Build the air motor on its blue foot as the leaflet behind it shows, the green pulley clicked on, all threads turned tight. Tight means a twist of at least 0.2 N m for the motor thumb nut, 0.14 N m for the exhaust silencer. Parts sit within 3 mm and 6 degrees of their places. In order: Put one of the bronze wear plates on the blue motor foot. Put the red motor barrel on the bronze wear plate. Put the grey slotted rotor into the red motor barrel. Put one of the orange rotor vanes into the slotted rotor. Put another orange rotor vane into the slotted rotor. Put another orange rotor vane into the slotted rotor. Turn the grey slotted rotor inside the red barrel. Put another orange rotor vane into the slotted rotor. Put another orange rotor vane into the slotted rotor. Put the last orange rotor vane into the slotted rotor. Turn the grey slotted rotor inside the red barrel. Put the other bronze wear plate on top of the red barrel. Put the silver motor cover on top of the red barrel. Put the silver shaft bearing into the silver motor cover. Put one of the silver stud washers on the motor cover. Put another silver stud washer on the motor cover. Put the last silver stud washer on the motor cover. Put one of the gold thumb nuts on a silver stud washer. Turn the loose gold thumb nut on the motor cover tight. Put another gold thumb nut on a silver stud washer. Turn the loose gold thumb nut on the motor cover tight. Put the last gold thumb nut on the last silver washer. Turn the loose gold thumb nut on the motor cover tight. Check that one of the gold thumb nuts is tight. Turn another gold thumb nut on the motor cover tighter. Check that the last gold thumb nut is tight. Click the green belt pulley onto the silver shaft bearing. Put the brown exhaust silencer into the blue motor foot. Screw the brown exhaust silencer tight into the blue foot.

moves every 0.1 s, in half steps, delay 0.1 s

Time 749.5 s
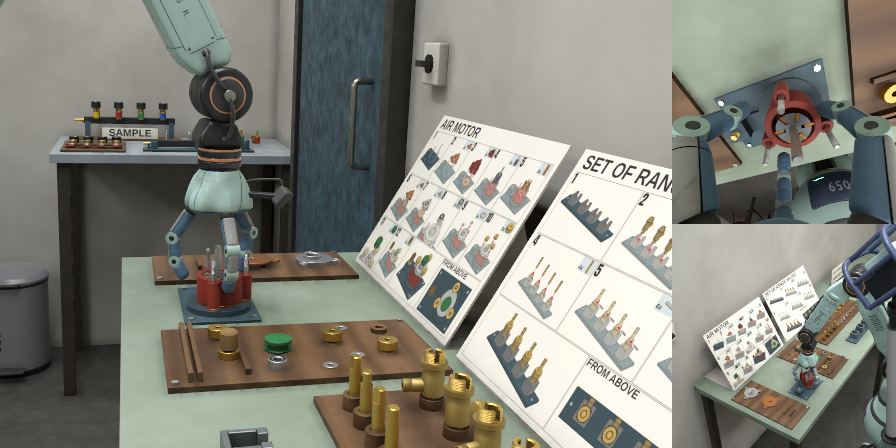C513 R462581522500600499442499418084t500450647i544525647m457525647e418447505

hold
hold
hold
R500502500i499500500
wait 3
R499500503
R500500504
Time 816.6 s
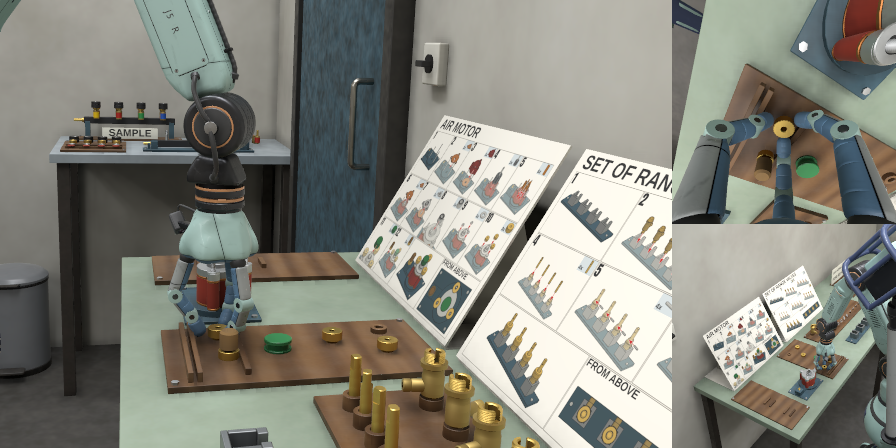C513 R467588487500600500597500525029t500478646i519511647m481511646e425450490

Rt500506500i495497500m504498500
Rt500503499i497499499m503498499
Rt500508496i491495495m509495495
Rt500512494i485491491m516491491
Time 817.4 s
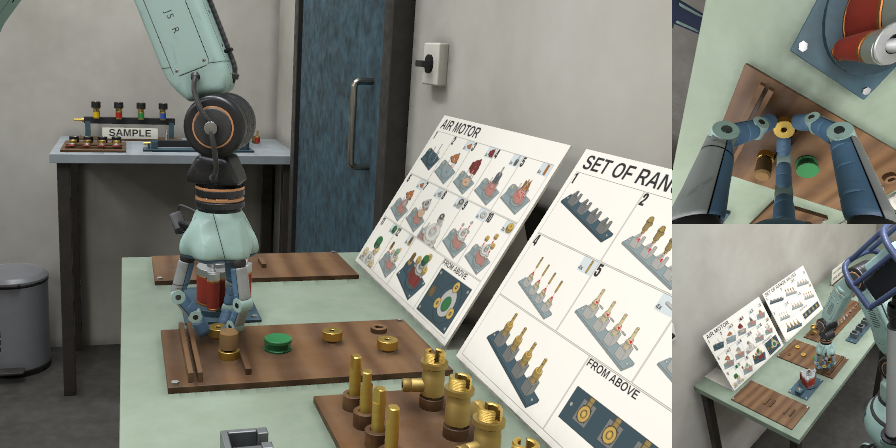C513 R467588487500600500597500525020t500482646i515510646m484509646e425450490

Ri485490492
R500498500
R500486500
R500468500499496498500
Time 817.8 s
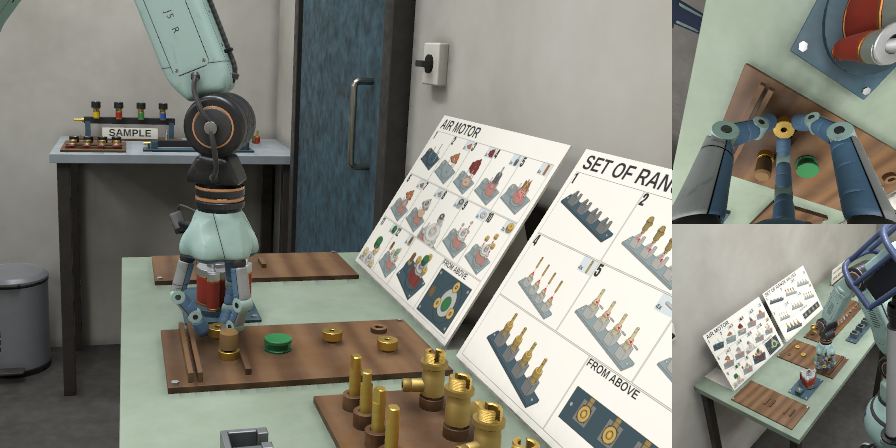C513 R467588487500600500597500525020t500482646i515509646m484509646e425450490

R501446506499478498500i486490492m517492491
R500430516500458500500
R504428530501432502500
R507438545501414502500
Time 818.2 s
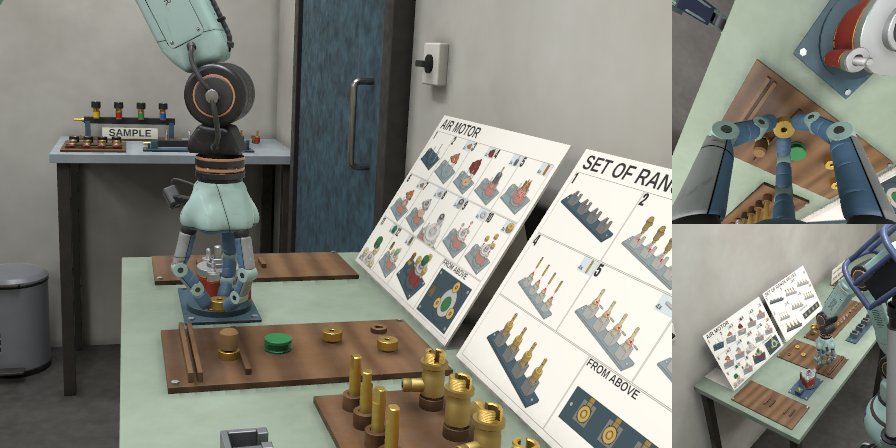C513 R467577488501600500591499540020t500482646i515509646m484509646e416445491

R508458556500408500500
R510474562500406500500
R510486569500404500500
R510496574500406500500
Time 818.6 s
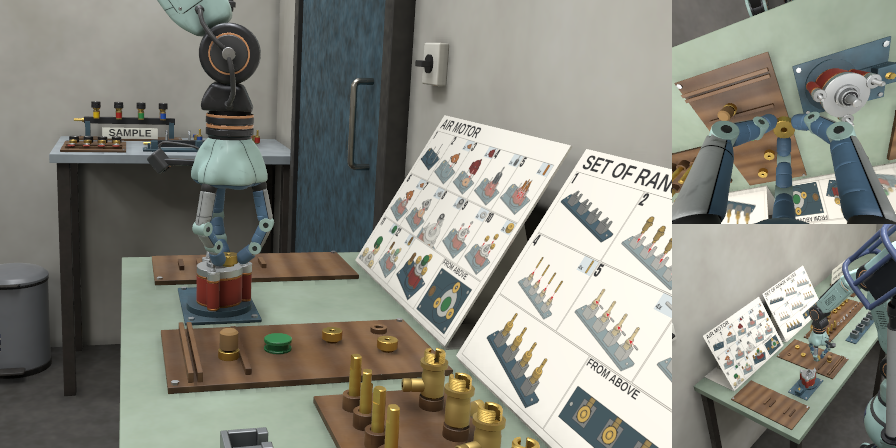C513 R469567500500600500545500589020t500482646i515509646m484509646e410442494

R510502578501416502500
R510506578501430502500
R510510562502456499500
R506510541502480499500
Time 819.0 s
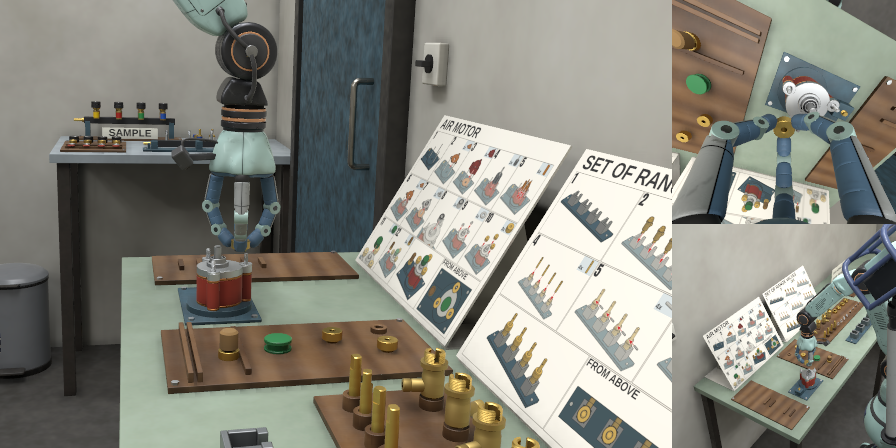C513 R471567516499600499484500599020t500482646i515509646m484509646e413444500

R502506518
R500502504
hold
hold
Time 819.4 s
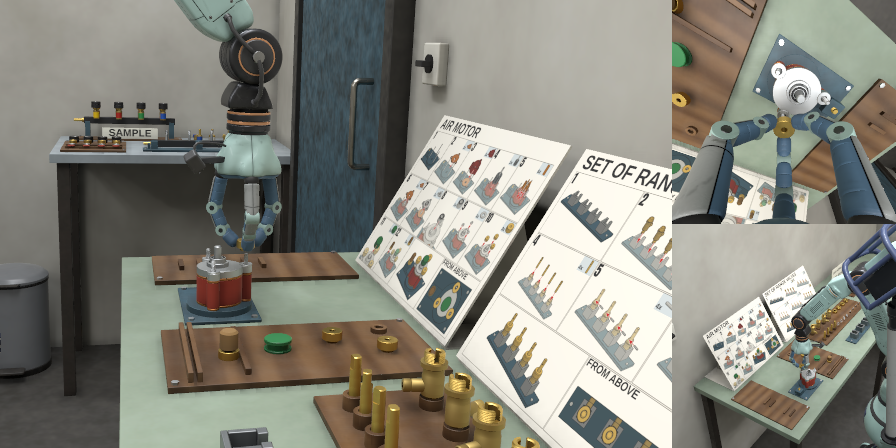C513 R472569522500600500475500597020t500482646i515509646m484509646e414445502

R502504499
R501506497
R501508497
R500508500t500512495m518492491
R500510500
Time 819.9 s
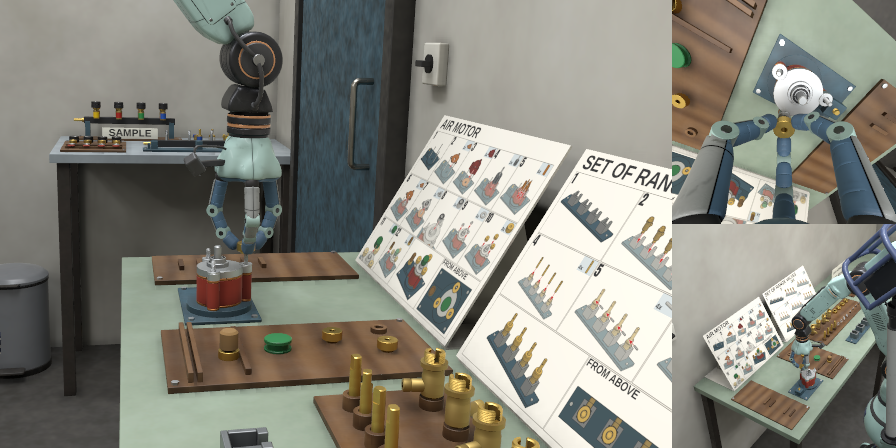C513 R472570521500600500475500597020t500482646i515509646m484509646e415445502

R500510500
R500510500
R500510500500506500500
R500506500500538500500
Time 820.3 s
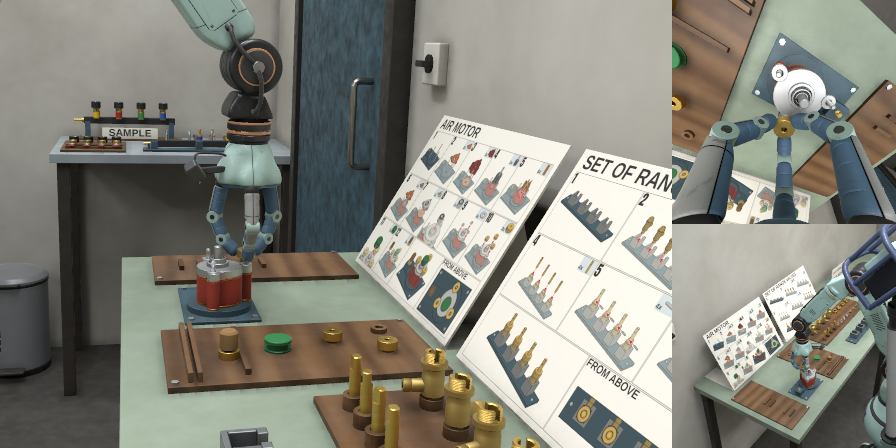C513 R472572522500600500475500597020t500482646i516509646m485509646e417446503

R498502501500574500500
R498502501500590500500
R498502501500594500500
R498502501500594500500i484492491m516490491
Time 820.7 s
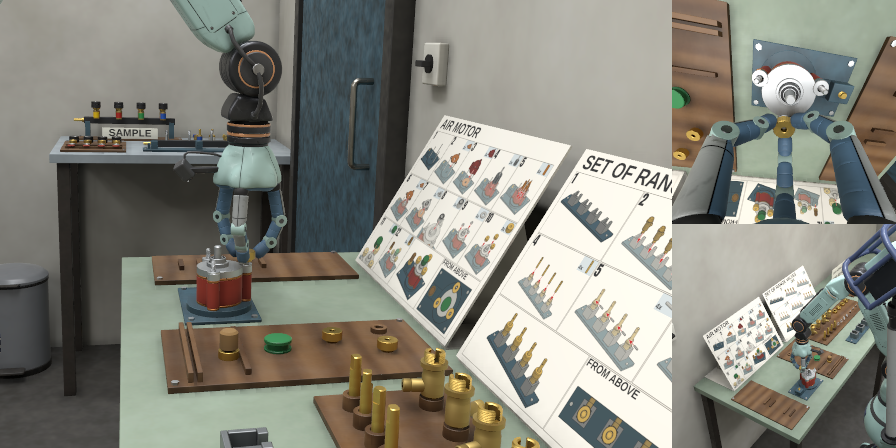C513 R472573522500600500520500598020t500482646i516508646m485510646e417446503

R500502500501586502500
R500502500501554502500
hold
hold
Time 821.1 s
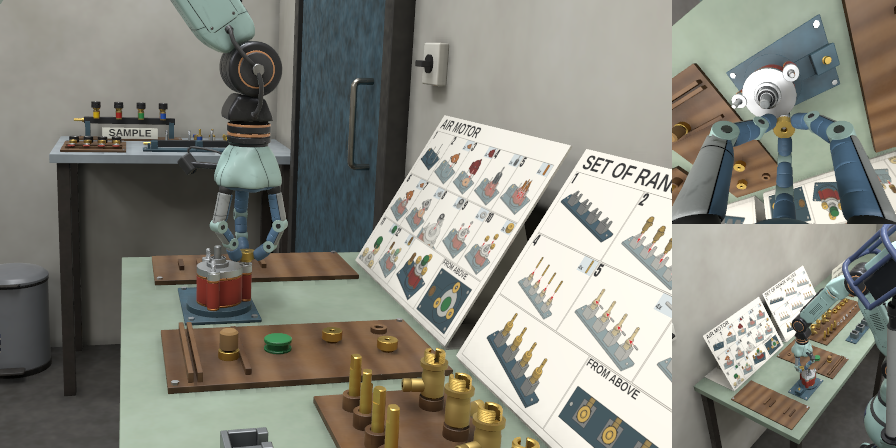C513 R472573522500600500570500571020t500482646i516508646m485510646e417446503

R498502501500500500500
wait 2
Rt500509496i488494494m512492494
Rt500503499i496498498m504497498
Rt500499500i501500500m499501500
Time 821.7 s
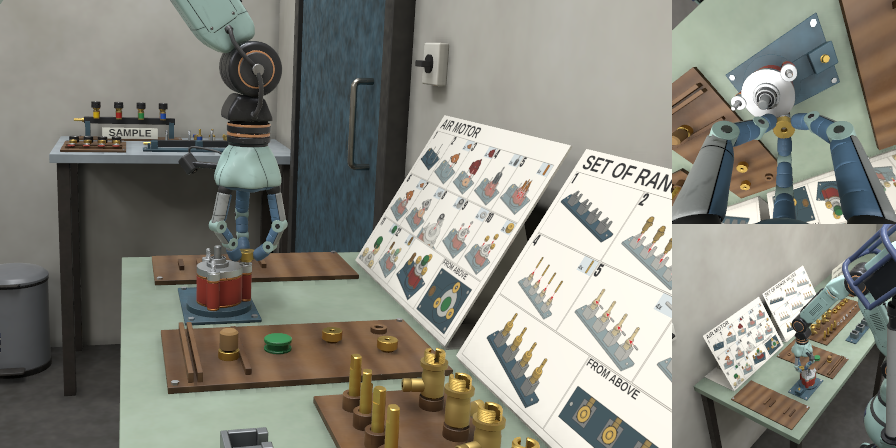C513 R472573522500600500571500570020t500482646i516509646m485510646e417446503

Rt500497500i503501500m498502500
Rt500495500i504502500m497503500
hold
Rm498501500
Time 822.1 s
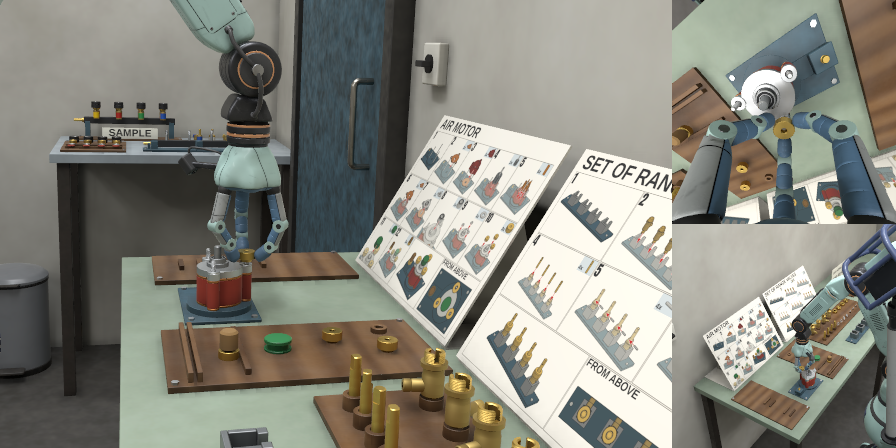C513 R472573522500600500571500570027t500479647i519510646m482512646e417446503

Ri501501500m498500500
R500500500500494500500
R502492499500462500500
R502484499499426498500
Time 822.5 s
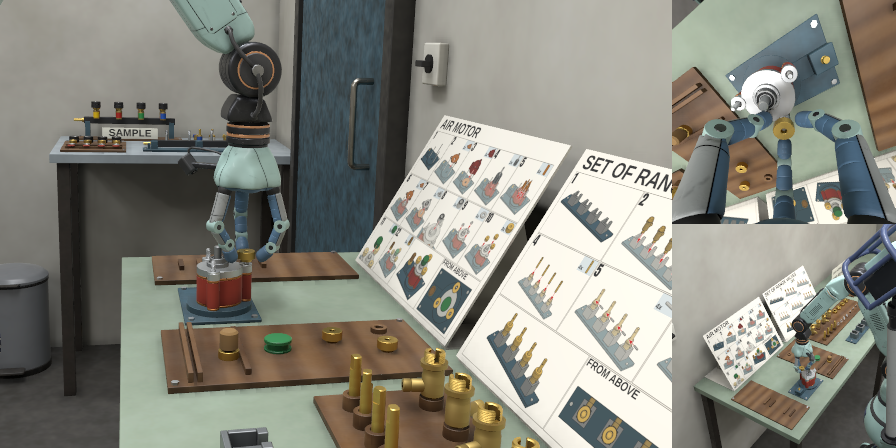C513 R472573522500600500570500571032t500476647i521511646m480512647e417446503

R500484500499410498500
R500488500500408500500i500501500
R500490500500410500500
R500490500500414500500
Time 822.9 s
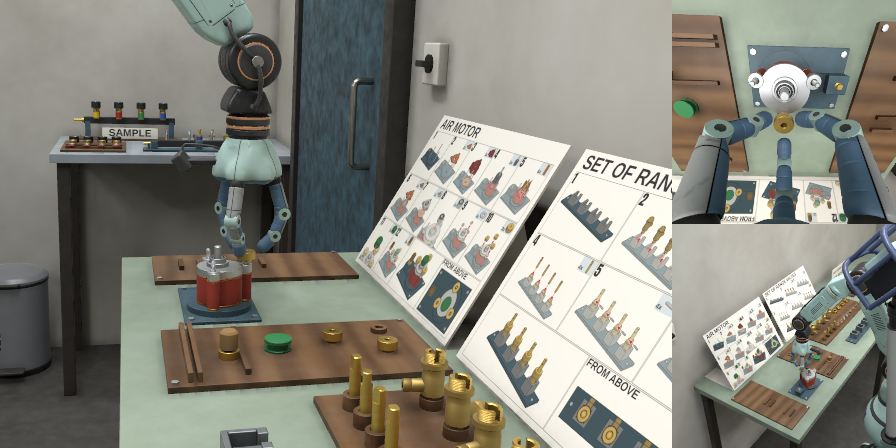C513 R472570522500600500516500599032t500476647i521512646m479512647e415445502

R500494500500446500500
hold
hold
hold
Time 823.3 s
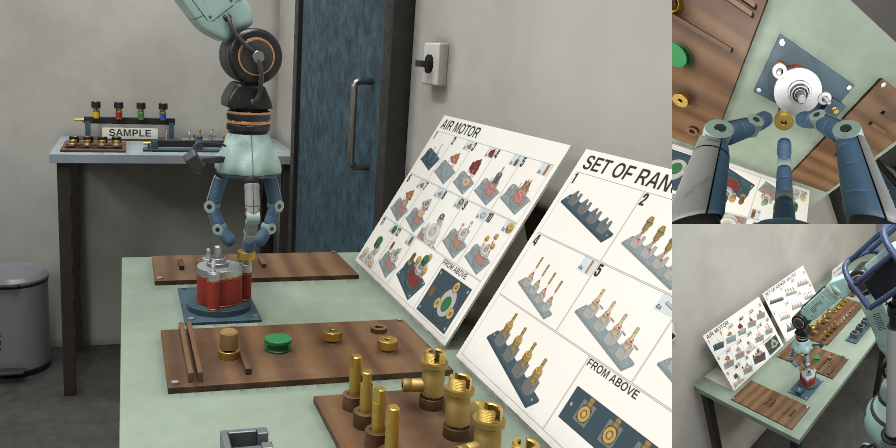C513 R472569522500600500475500597032t500476647i521512646m479512647e414445502

Rt500512500i490494500m510494500
hold
Rt500503500i495497500m505497500
Rt500509496i489493494m511493494
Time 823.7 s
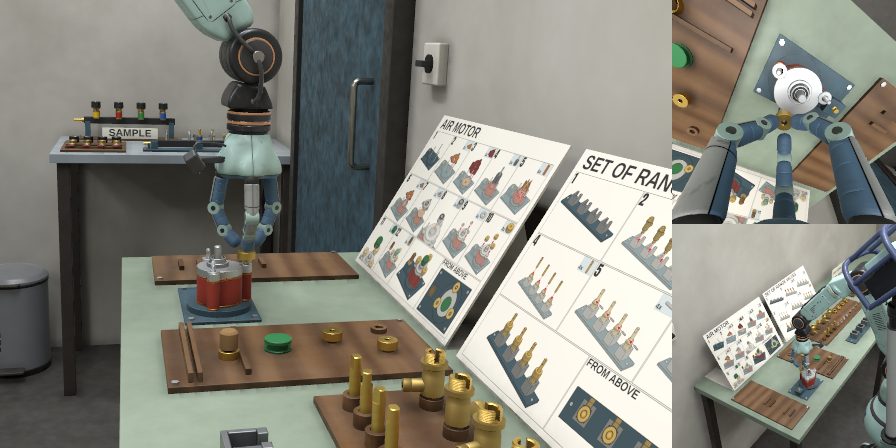C513 R472569522500600500476500597014t500486647i513508647m487508647e414445502

Rt500502500i498498500m502498500
Rt500509496i491495495m510494495
Rt500514492i484491489m517490489
Rt500498501i503502502m498502502
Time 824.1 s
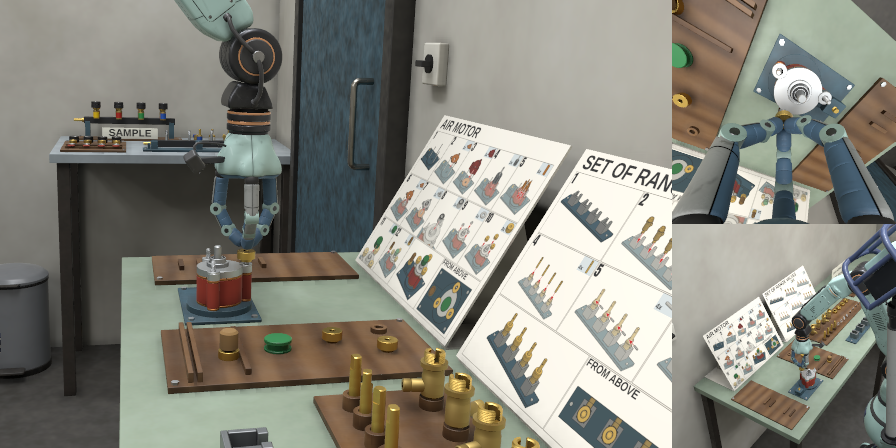C513 R472569522500600500476500597000t500492644i507504643m494504644e414445502

R501500502500478500500t500498501i501501501m499501501
R501500502499438498500i501501501
R500502500499412498500t500498502i502502502m497502502
R500502500500404500500m497502502
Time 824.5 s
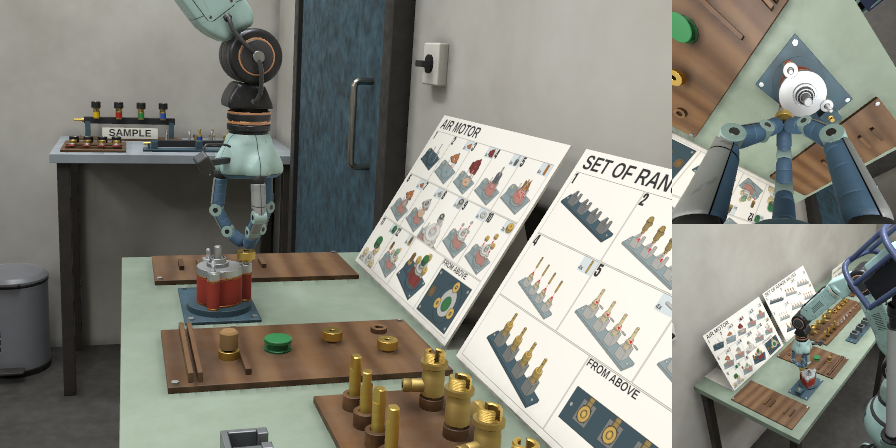C513 R472569522500600500448500585002t500490645i508504644m493504645e414445502

R502502499500402500500t500498501
R502500499500402500500
R500502500500404500500
R500502500500402500500
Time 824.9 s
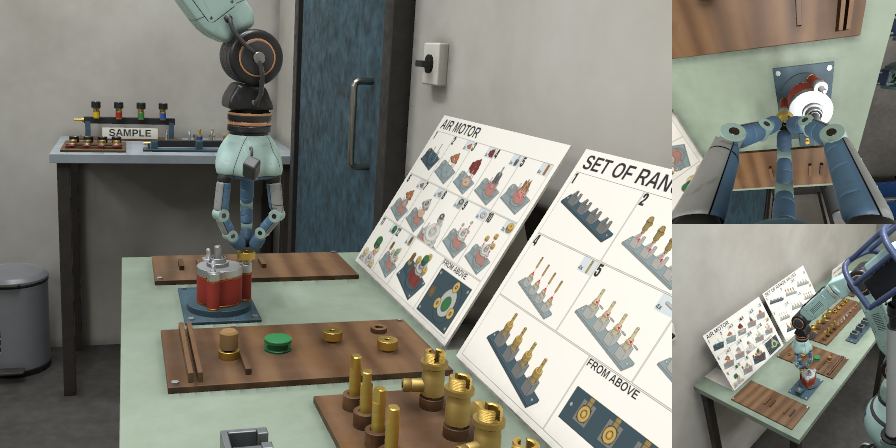C513 R473569522500600500404500529008t500488646i510506646m490506647e415445502

R500504500500424500500
R500510500499464498500
R500512500499516498500
R500510500500570500500
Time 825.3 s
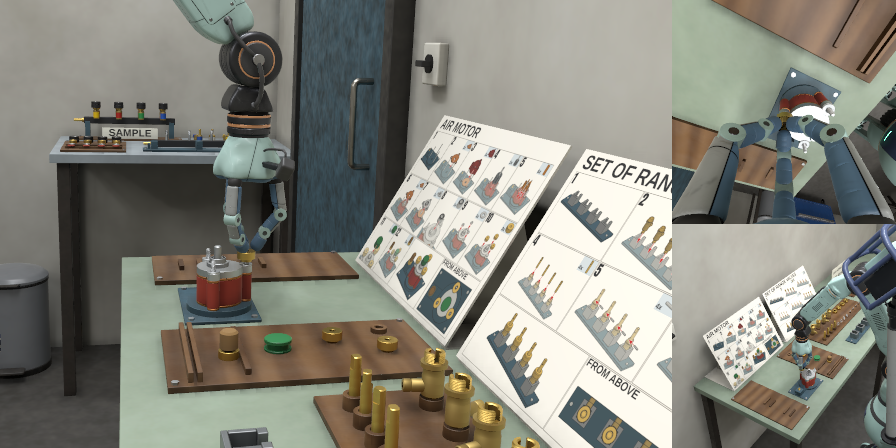C513 R472570522501600500401501487007t500488646i510506646m490506646e415445502

R500510500501604502500
R500510500500612500500i501501501
R500510500500612500500m498500501
R500510500500612500500
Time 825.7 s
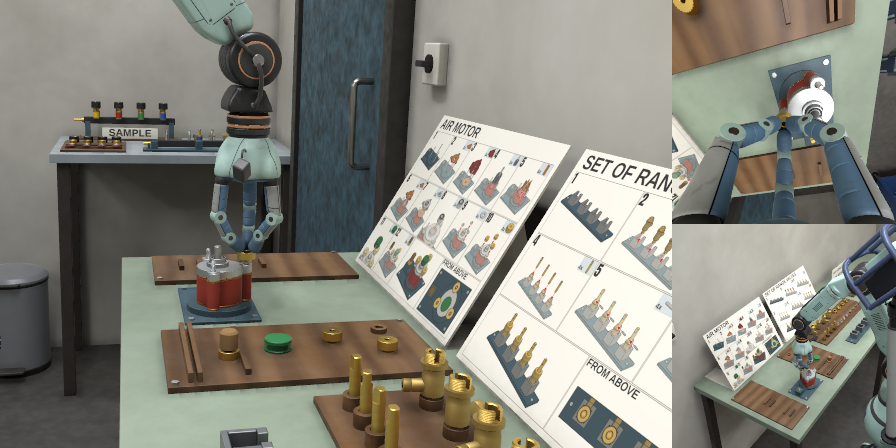C513 R472570522501600500418501557007t500488646i510505646m491506646e415445502

R502510499500614500500
R502510499500618500500i501503502m497501502
R500510500500614500500
R500510500501614502500
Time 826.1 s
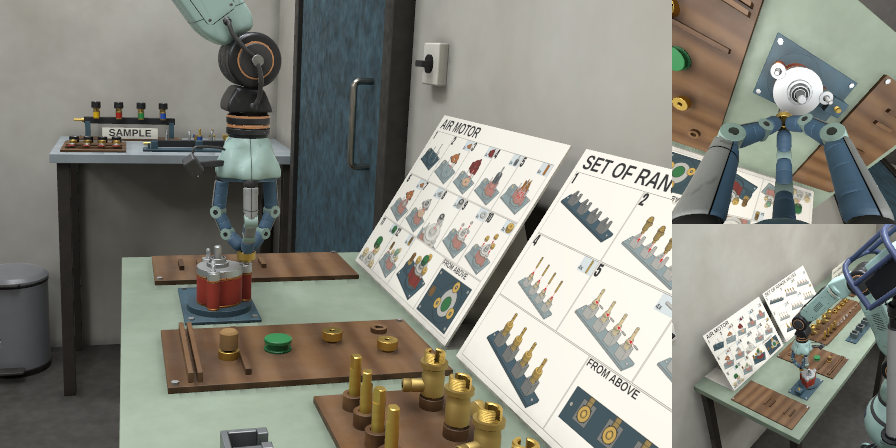C513 R472570522501600500488500599007t500488646i510504646m491505646e415445502

R502510499501616502500i501504502
R502510499498616501500m497502502
R500510500498614501500
R500510500500614500500i501505503m496502503
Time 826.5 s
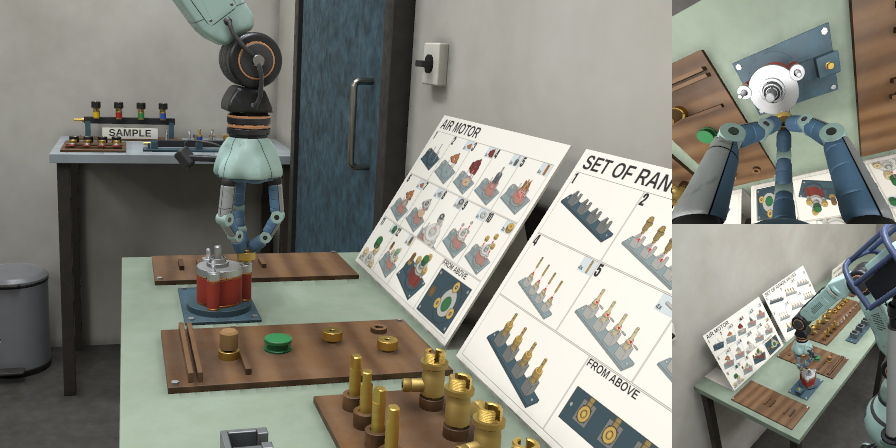C513 R472570522500600500567500574007t500488646i510504646m491505646e415445502

R500510500500614500500
R500510500501614502500i501506503
R502510499501616502500m496503502
R502512499500614500500i502507502m496503502
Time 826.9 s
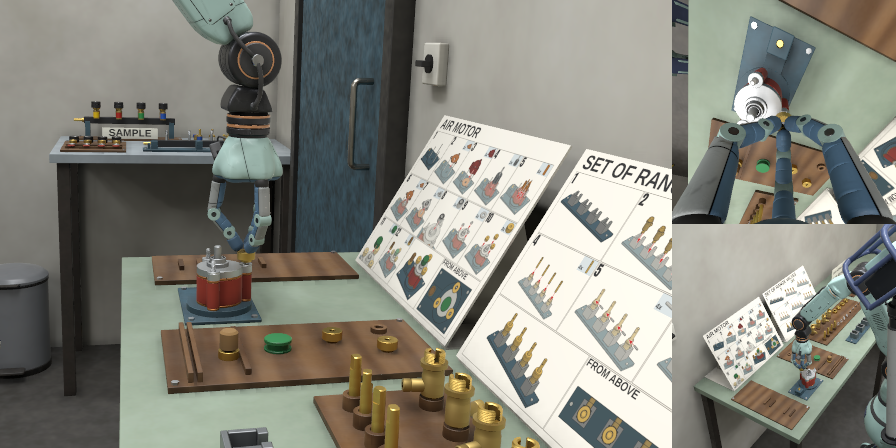C513 R472570522500600500600500500006t500488646i509504646m490505646e415445502

R500512500500614500500i503507502
R500510500501616502500i503508503
R502510499501614502500m496503503
R502510499501614502500i504507503
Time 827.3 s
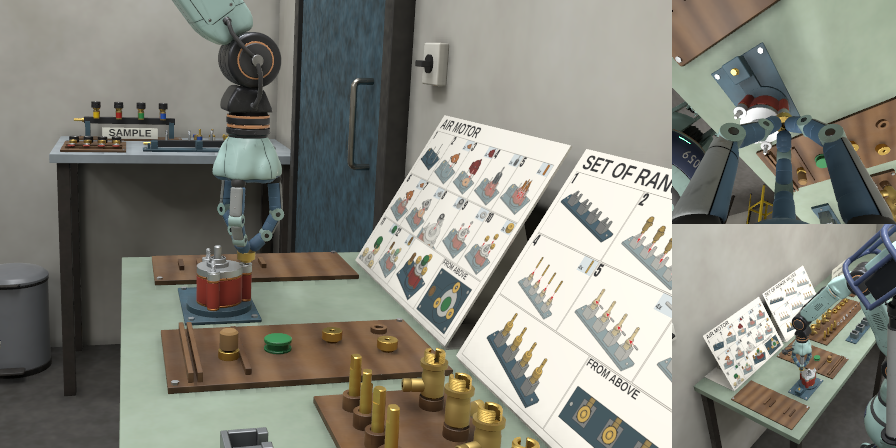C513 R472570522500600500566500425007t500488646i509505646m490506646e415445502

R500512500500614500500i504508503
R499512498500616500500
R501512497501614502500i505508503
R501512497501614502500
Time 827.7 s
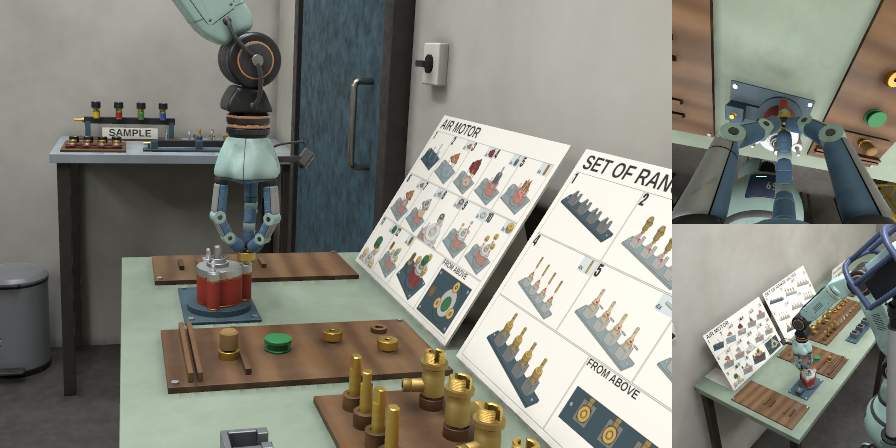C513 R472570522501600500488500401007t500488646i509505646m490506646e415445502

R499512498500616500500
R500512500500616500500i505508503
R499512498500590500500i505508503
R499512498498544501500i505507503m495501503
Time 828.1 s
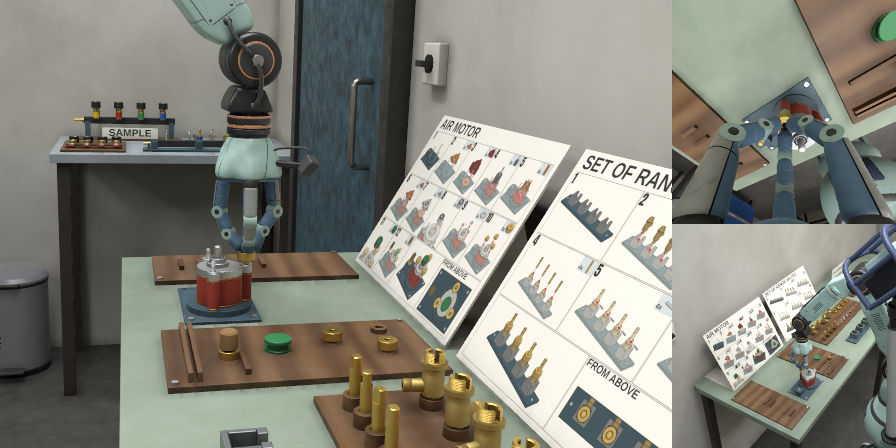C513 R473570522501600500419501442008t500488646i510506646m490507646e415445502

Ri506507503
hold
Rm494501503
R499508498
R499500498m494500503
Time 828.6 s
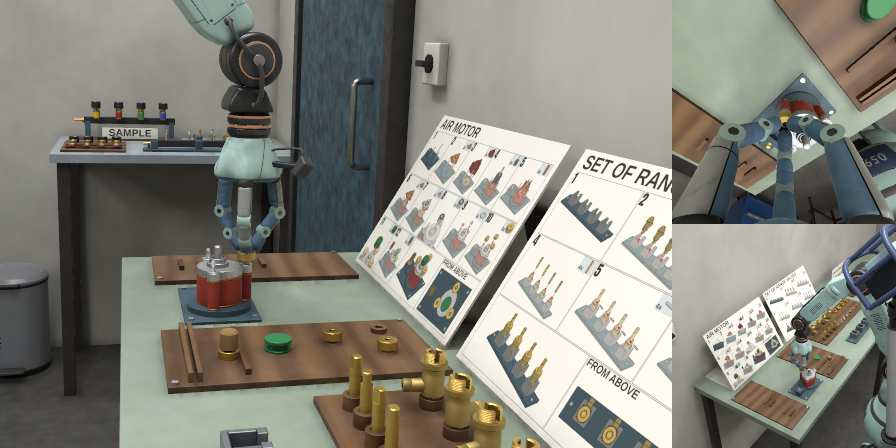C513 R473570522501600500413500451008t500488646i510507646m491507646e415445502

R499498498500476500500
R498498501500432500500i502500501
R498500501500400500500i497495498
R500500500500390500500i496494498m499501500
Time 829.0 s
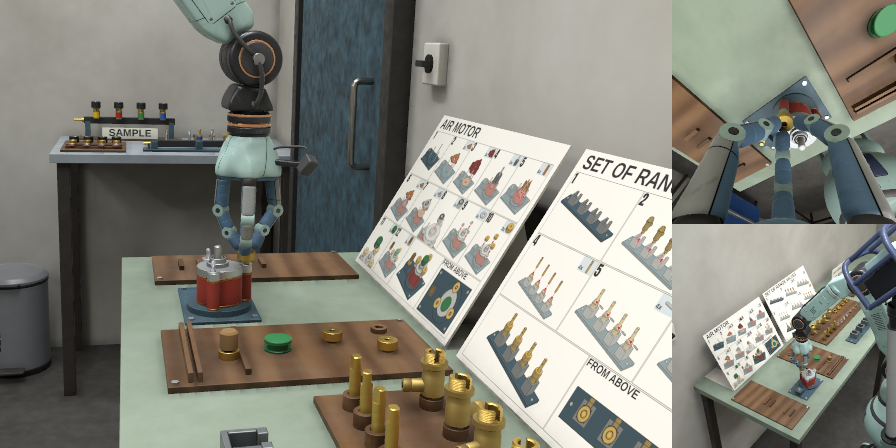C513 R472569522500600500427500432015t500488646i515512649m487506648e415445502

R502500499500386500500m503500498
R500500500500388500500i498498499m504500498
R500502500500390500500
R500500500500386500500
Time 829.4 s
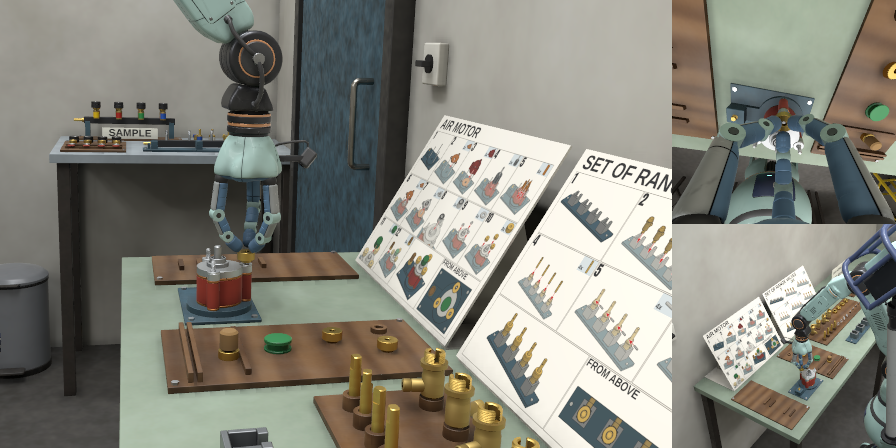C513 R472569522500600500502500400010t500488646i511507647m488507648e415445502

R500500500500388500500m501499499
R500500500500390500500
R500500500500386500500
R500500500500388500500
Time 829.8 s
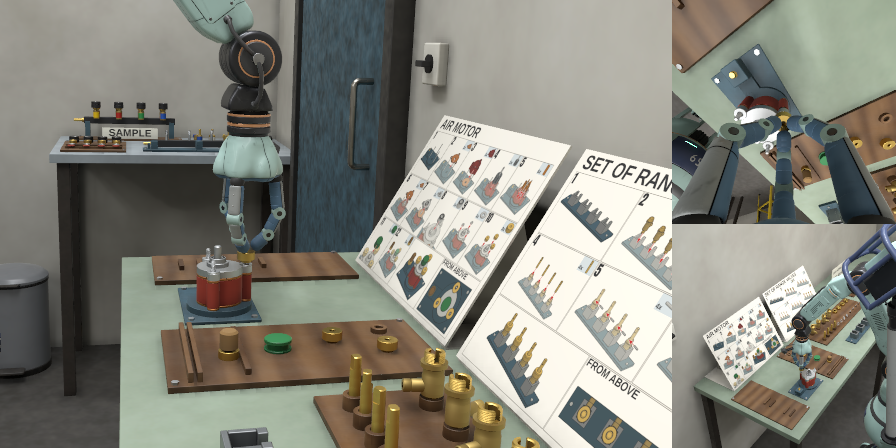C513 R472569522500600500576500435009t500488646i511506647m489506647e415445502

R500500500500388500500
R500502500498390501500
R500502500498388501500
R500500500500386500500
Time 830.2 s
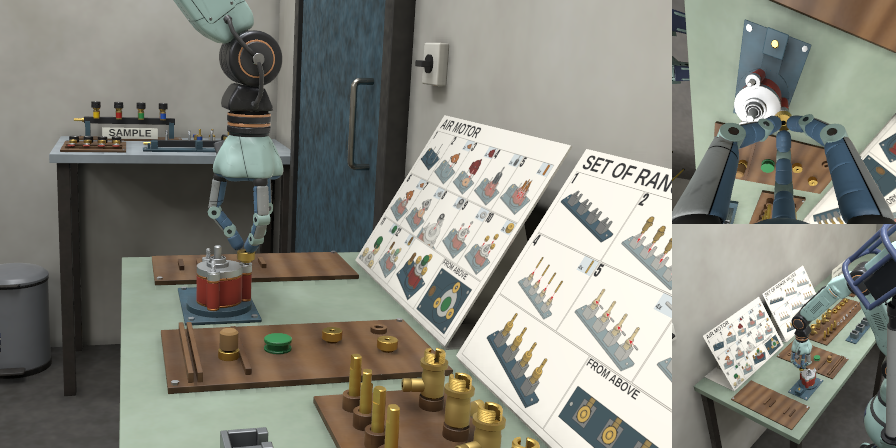C513 R472569522500600500599500514009t500488646i511506647m489506646e415445502

R500500500500388500500
R500500500500388500500
R500500500500390500500
R500500500500390500500
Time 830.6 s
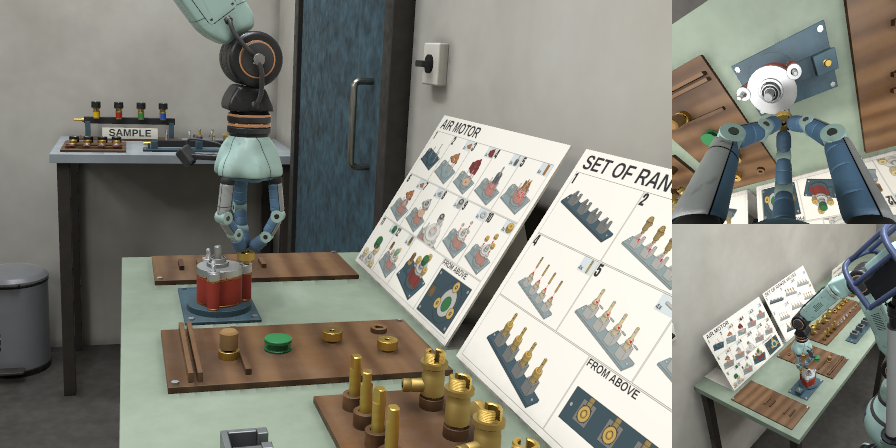C513 R472569522500600500554500584009t500488646i511506647m489506646e415445502

R500500500500388500500
R500500500500388500500
R500500500500386500500
R500500500500386500500
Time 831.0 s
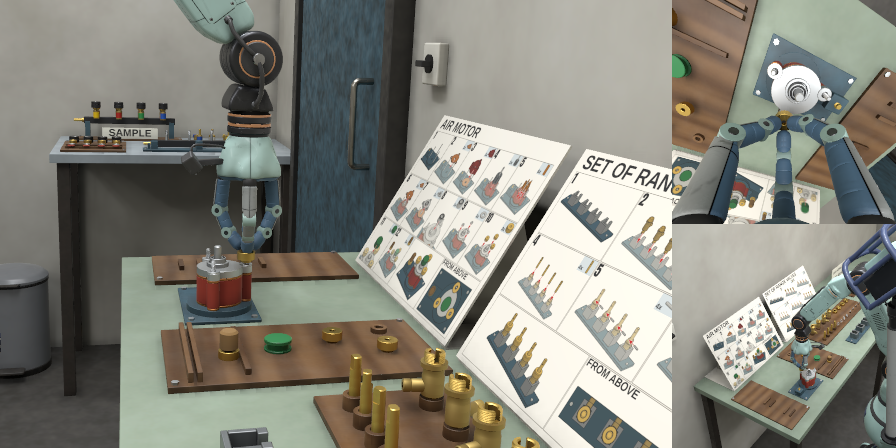C513 R472569522500600500475500597009t500488646i511506647m489506646e415445502

R500500500499388498500
R500500500499388498500
R500500500500388500500
R500500500500388500500
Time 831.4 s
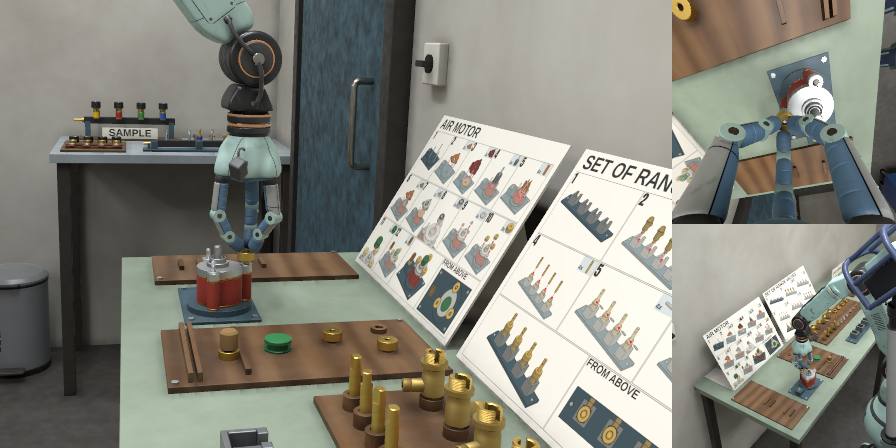C513 R472569522501600500410501544009t500488646i511506647m489506646e415445502

R500504500500412500500
R500510500500458500500
R500512500500516500500
R500510500500570500500
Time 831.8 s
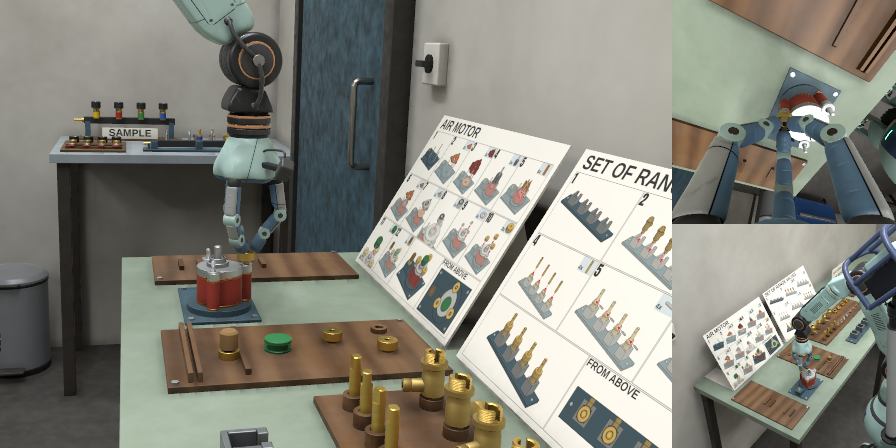C513 R472570522500600500401500485008t500488646i510507646m489506646e415445502

R500510500500604500500i500500501
R501510502500614500500m500500501
R501510502500614500500
R503510501500616500500
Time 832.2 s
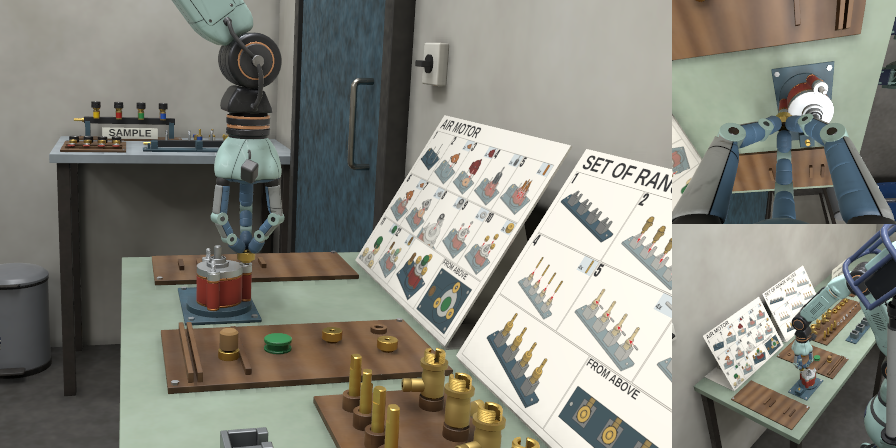C513 R472570522500600500412500547008t500488646i511505646m490506646e415445502

R502510499500616500500i500502501
R502510499500616500500
R502510499500614500500i500503502m499501502
R502510499500614500500m498501502
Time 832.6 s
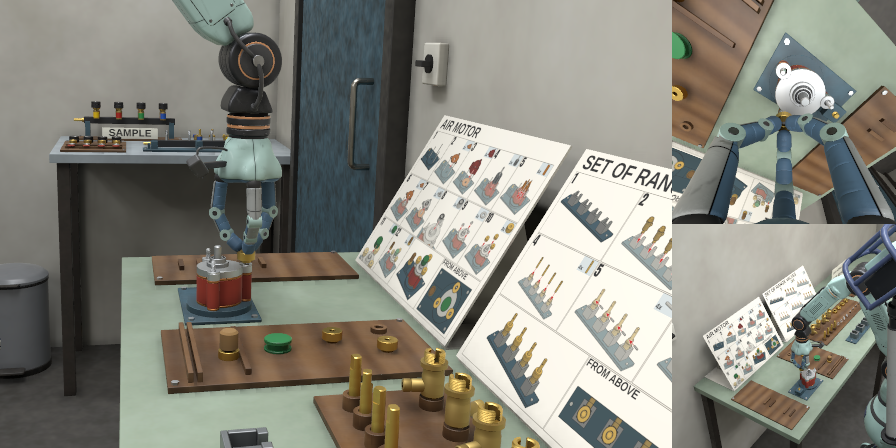C513 R472570522500600500478500598007t500488646i511505646m491506646e415445502

R500510500500616500500i499503502
R500510500500614500500
R500512500500616500500i499504501
R502512499501616502500
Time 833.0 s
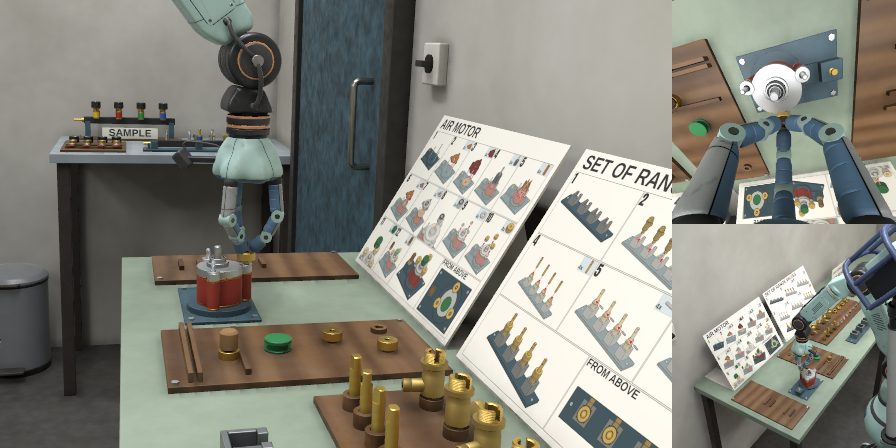C513 R472570522501600500558500582007t500488646i510504646m490505646e415445502

R502512499499614503500i500505501
R500512500499618503500i500506502m497502502
R500510500500616500500
R500510500500614500500m497503502
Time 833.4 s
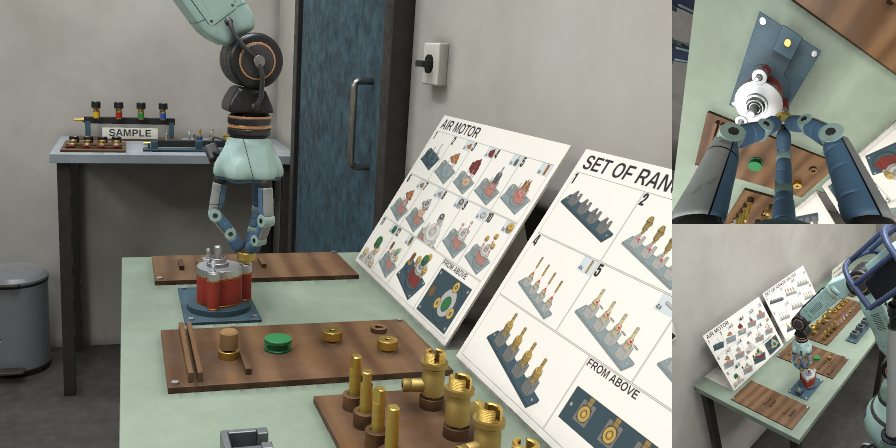C513 R472570522500600500599500510007t500488646i510504646m490505646e416445502

R500512500501616502500i501507502
R500512500501616502500
R500512500500616500500
R500512500500616500500i502507502
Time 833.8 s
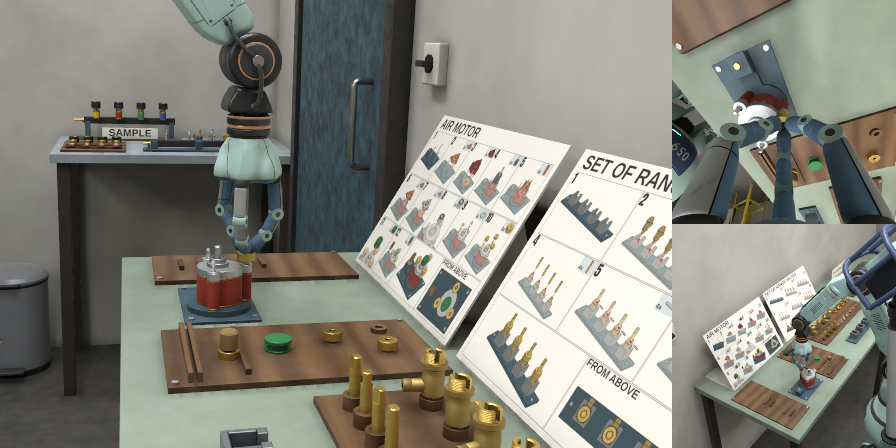C513 R472570522500600500574500433007t500488646i509505646m490506646e415445502

R500512500501616502500
R501512497501616502500
R501512497500616500500i503506502
R500512500500614500500
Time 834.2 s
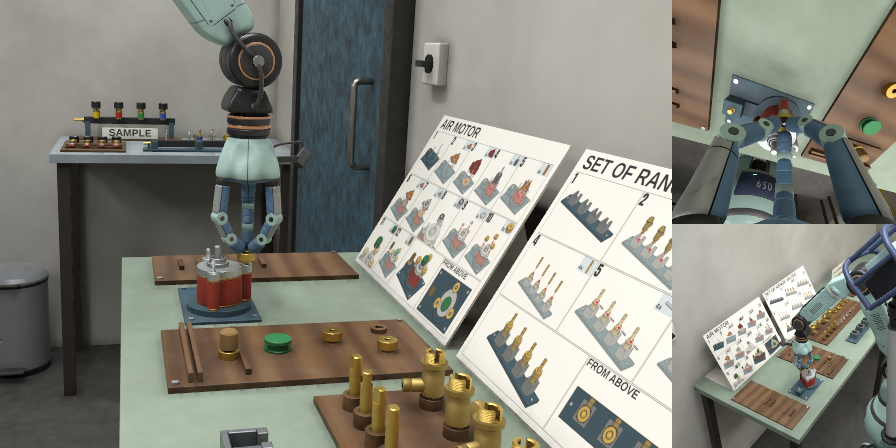C513 R472570522500600500498500400008t500488646i509506646m490506646e415445502

R500512500500612500500
R499512498500614500500i503506502m497501502
R499512498500590500500
R499512498500546500500m497500502
